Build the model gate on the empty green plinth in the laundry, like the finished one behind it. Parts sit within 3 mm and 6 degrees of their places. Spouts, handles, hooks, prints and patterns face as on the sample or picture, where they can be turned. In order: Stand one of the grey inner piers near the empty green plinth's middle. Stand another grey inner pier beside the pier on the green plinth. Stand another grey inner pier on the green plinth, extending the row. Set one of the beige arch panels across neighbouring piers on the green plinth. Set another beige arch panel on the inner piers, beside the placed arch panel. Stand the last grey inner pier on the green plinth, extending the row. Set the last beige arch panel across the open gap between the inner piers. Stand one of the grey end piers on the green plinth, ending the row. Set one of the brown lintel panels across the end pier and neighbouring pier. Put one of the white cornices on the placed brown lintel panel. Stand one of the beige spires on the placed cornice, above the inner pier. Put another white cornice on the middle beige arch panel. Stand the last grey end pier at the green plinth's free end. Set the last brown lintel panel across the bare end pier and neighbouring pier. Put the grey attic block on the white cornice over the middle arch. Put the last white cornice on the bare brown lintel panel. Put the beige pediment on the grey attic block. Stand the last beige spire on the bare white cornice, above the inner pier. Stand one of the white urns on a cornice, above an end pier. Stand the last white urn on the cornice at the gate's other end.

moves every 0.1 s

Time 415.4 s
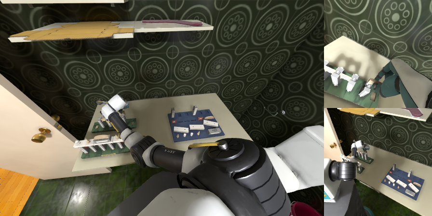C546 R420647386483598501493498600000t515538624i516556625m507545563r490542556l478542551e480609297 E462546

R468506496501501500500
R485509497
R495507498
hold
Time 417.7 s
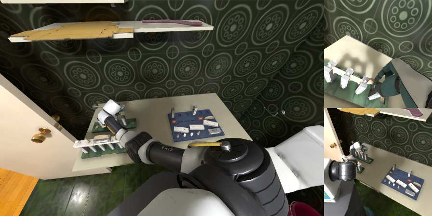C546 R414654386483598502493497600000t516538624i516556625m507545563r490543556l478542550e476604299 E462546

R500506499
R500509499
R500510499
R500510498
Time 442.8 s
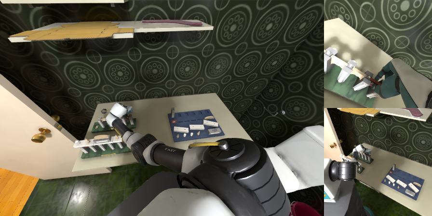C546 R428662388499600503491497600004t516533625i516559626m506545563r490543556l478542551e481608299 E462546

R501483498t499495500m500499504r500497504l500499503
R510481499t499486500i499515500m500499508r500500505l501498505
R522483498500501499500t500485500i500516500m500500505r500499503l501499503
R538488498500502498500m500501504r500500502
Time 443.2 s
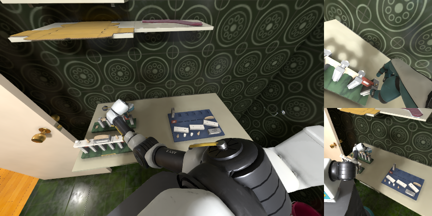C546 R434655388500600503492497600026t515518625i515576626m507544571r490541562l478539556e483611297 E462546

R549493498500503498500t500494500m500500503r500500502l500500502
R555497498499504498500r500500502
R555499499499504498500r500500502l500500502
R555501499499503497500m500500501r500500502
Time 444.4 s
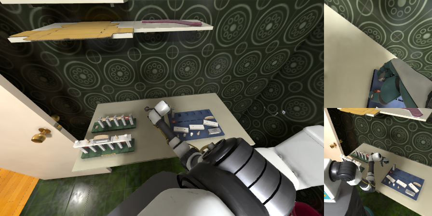C546 R503660387509600501507499600032t515514625i515579626m507543574r490540566l479539560e532629293 E462546

R555505499499504498500
R555506499500504498500
R554506499500504498500
R554506498499504497500
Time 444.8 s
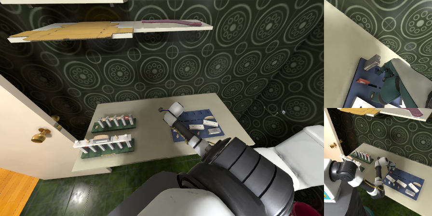C546 R526663386512599499513499599032t515514625i515579626m507543574r490540566l479539560e556624293 E462546

R554506499499504497500
R554506499500503498500
R554506499500503498500
R554506499499503498500
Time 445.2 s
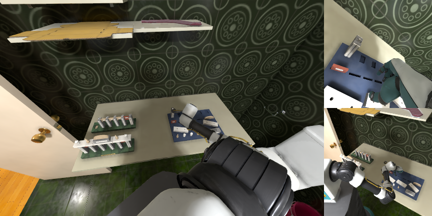C546 R549666386515599498517500598032t515514625i515579626m507543574r490540566l479539560e578611293 E462546

R554507499499504498500
R554508499500504498500
R553508499500504498500
R553508499500504498500
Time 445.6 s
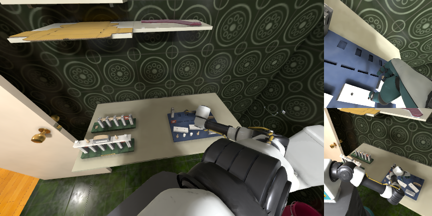C546 R572670386517599496523500597032t515514625i515579626m507543574r490540566l479539560e592593296 E462546

R553509500499503497500
R552510499499503497500
R548511499500503498500
R535511499500503499500
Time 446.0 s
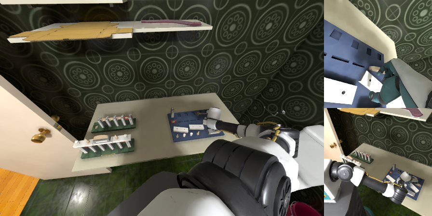C546 R594675385519598494527500596032t515514625i515579626m507543574r490540566l479539560e596586297 E462546

R520510499
R508505499
hold
R499498499500500499500
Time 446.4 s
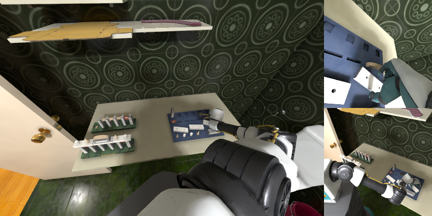C546 R597678385519598494528500596032t515514625i515579626m507543574r490540566l479539560e595589295 E462546

R498498499
hold
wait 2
R498497500
hold
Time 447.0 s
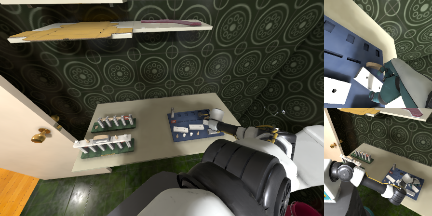C546 R597678385520598494528500596032t515514625i515579626m507543574r490540566l479539560e595589295 E462546

hold
R499498500
hold
hold
R499502499
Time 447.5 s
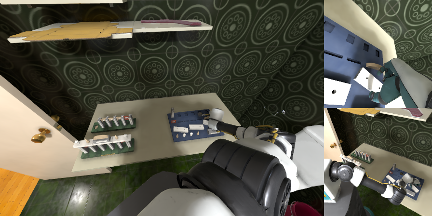C546 R597678386520598494528500596032t515514625i515579626m507543574r490540566l479539560e595589295 E462546

R499506499t500505500i500494500
R499509499
R499508500t500505500i500493500
R499504500t500505500i500493500
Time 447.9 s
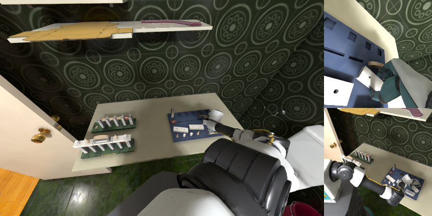C546 R597681386520598494528500596024t515519625i515573626m507543574r490540566l479539560e592595294 E462546

R499500499t500505500i500493500
Rt500501499i500497499
Rt500507498i500492497m500500499r500500499l500500499
Rt501514497i502486496m500500497r500500497l500500497
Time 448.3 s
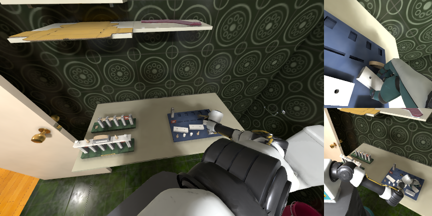C546 R597682385520598494528500596021t515520624i515569625m507543574r490540566l479539559e592596294 E462546

R498497500t501519496i502483495
R496492500m500500497r500500497l501500497
R492486500m500500497r500500497
R479480500500498500500m500500497r500500497l501501498
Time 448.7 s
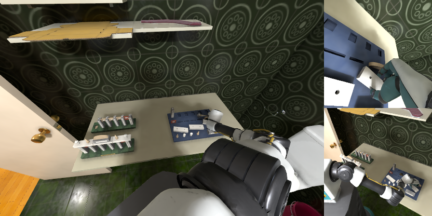C546 R596680386520598494528500596020t515521624i515568625m507544570r490540562l479539556e593593294 E462546

R464477499500497500500m500500497r500500497l500500498
R453478499500497500500
R448480500500496500500m500500497r500501497l500500498
R445483500500496500500
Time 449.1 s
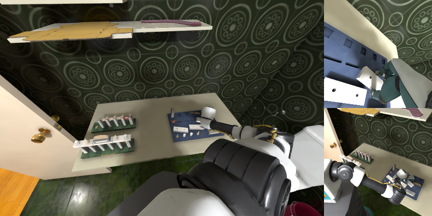C546 R578672386520598495524500597020t515521624i515568625m507544567r490540559l479540553e594591296 E462546

R445485500500496500500m500500497l500501498
R444487500499496500500
R445487500499496500500m500501498r499501499l500501499
R444488500500496500500
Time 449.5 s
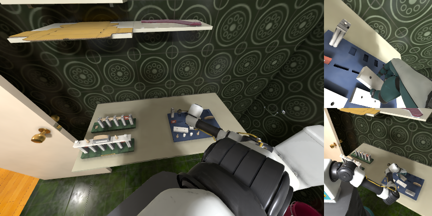C546 R556666386520598496518500598020t515521624i515568625m507544563r490541557l478541552e583606294 E462546

R444488500500496500500
R444489500500496500500r500502499l500501499
R444489500500496500500
R444490500500496500500
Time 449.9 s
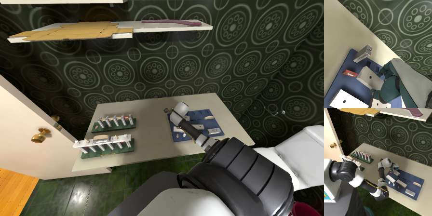C546 R533662386521598497512500599020t515521624i515568625m507545563r490543556l478542551e561622294 E462546

R445490500500496500500
R445490500500496500500
R445489500500496500500
R445490499501496500500
